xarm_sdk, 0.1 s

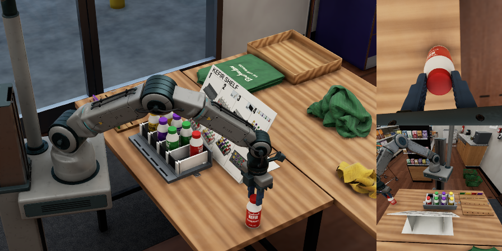R 638 -223 108, 0 0 -100, 35 -94 0, 33. Base. Camera 150 -1624 1438, 15 80 -58, 98 -19 0
arm.set_servo_cartesian([638.0, -223.5, 107.7, 179.8, 0.0, 20.5])
arm.set_gripper_position(255)
base.move(0.0, 0.0, 0.0)

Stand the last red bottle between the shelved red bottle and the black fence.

arm.set_servo_cartesian([634.9, -218.9, 119.5, 179.8, -0.1, 20.5])
arm.set_gripper_position(178)
base.move(0.1, 0.0, 0.0)
